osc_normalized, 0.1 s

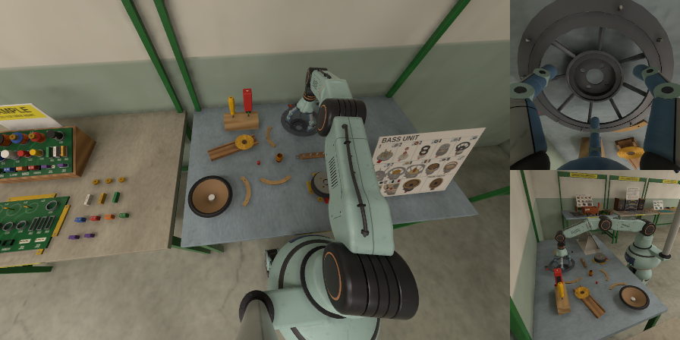R 699 -122 64, 4 0 -100, -78 63 -3, 122, tips 0 -69 147, 60 35 147, -60 34 147. Base. Camera 34 203 751, 48 -5 -87, -10 -99 0

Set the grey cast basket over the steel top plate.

[0.001, 0.000, -0.060, 0.000, 0.000, 0.000, -0.73, 0.000, 0.000, 0.000, 0.000, 0.000, 0.000, 0.000, 0.000, 0.000, 0.000, 0.000, 0.000]
